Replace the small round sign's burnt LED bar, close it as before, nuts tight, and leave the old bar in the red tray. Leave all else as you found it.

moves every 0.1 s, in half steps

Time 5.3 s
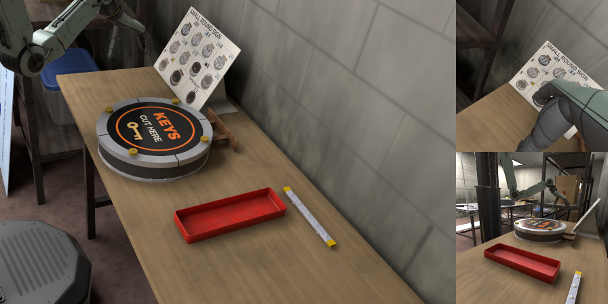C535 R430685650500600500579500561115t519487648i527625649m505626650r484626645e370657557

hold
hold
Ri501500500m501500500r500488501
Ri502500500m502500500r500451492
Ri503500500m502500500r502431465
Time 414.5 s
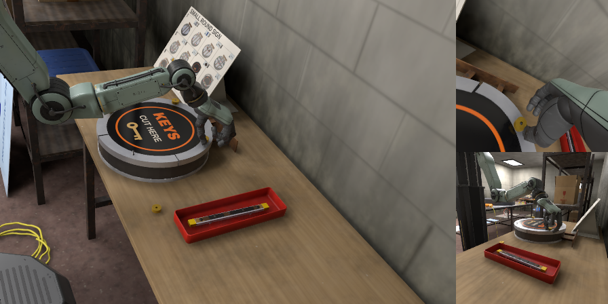C535 R512699545500600500598500519033t515530648i530582650m508582650r487548580e405659508

R479500542
R501500549t506501500
R525500541t507504500
R545498523t505507500
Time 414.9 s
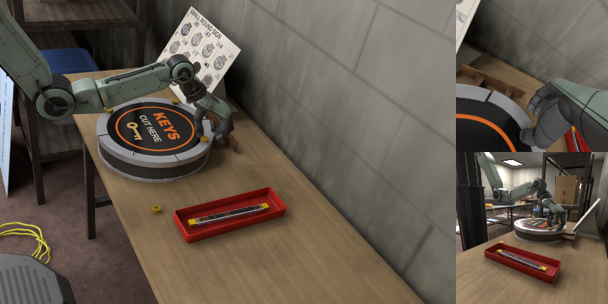C535 R513699554499600499598501520039t522525649i530582650m508582650r487548580e406658511

R548498496t502509499
R540498469t499507499
R527500446t497502499
R511498440t497499500
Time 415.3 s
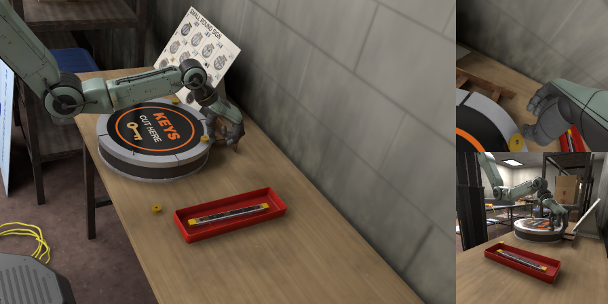C535 R521699548499600499598501520030t522533648i530582650m508582650r487548580e412655510

R479500467t498498500
R454500500
R449500521t499498500
R460498531
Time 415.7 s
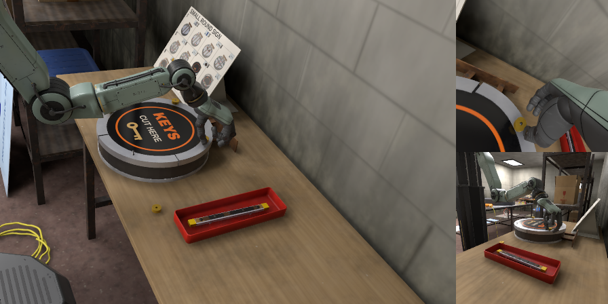C535 R512699545500600500598500519033t515531648i530582650m508582650r487548580e405659508

R479500542t504498501
R502502547
R526500539t507504500
R545500523t505508499
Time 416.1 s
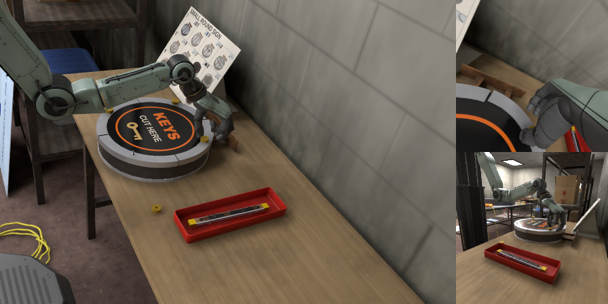C535 R513699554499600499598501520039t522524649i530582650m508582650r487548580e406658511

R548498496t502509499
R540498469t500507499
R526498447t498504500
R509498441t497500500
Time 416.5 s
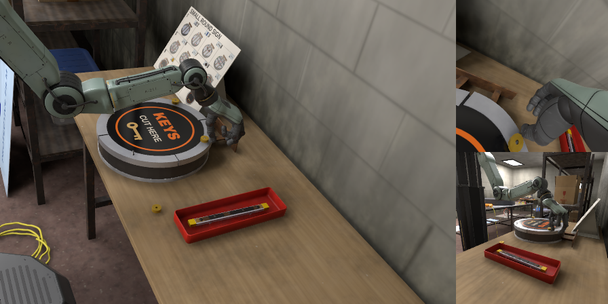C535 R521699546499600500598501519030t522533648i530582650m508582650r487548580e412655510

R479500467t497498500
R452500499t498497500
R439500522
R442500526
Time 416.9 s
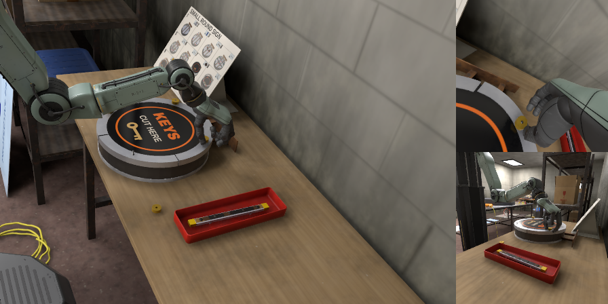C535 R511699546500600500598500519032t516531648i530582650m508582650r487548580e404660507

R462500520
hold
R501502503
hold
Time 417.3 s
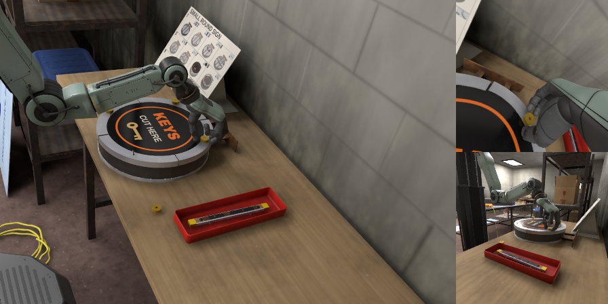C535 R508699548500600500598500519033t519530649i530582650m508582650r487548580e400661508

Rt500502500i500499500m500499500
Rt500505500i500496500m500495500
hold
Rt500504500i500496500m500495500
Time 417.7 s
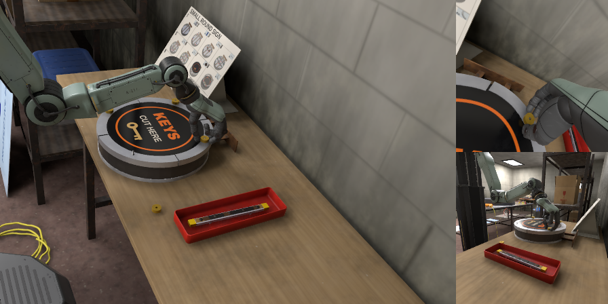C535 R508699548500600500598500519025t519534649i530579650m508578650r487548580e401661508

Rt500504500i500496500m500495500
Rt500499500i500496500m500495500
Ri500496500m500495500
Rt500502500i501500500m500499500
Rt501510498i500497499m500497498r500500498
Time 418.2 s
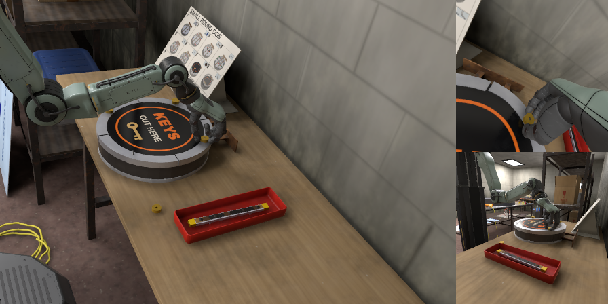C535 R508699548500600500598501519021t519534649i531575650m508574650r487548580e401661508

Rt502517496i499494498m499493497r500500496
R500500500500504500500t502521494i498491497m499490496
R502500501500516500500t502519494r500500496
R502500501500532500500t502520494i499490497m500490496r500500497
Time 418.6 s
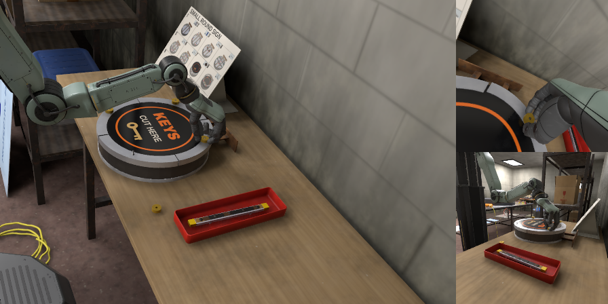C535 R508699548499600500599501511017t519537648i530574649m508573650r487549575e401661508

R501500503500548500500r500500497
R501500503500560500500r500501497
R501500503500568500500r500501497
R501500503498572499500
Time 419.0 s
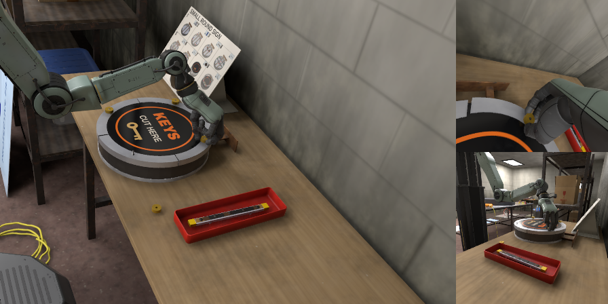C535 R507700548499600501594501466016t516537648i532572649m508573650r487550571e402659514

R502500501498574499500t506520494i498492498r500501497
R502500501500576500500
R502500501499576502500
R502500501499576502500t508520494r500501498
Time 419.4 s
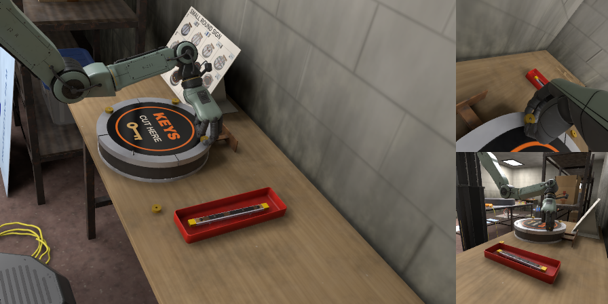C535 R508700548500600501561501421015t516538648i531571649m508573650r487550568e411652523

R502500501497558501500
R500500500497526501500t508518495i498495498
Rt508520494i498494497m499489495
hold
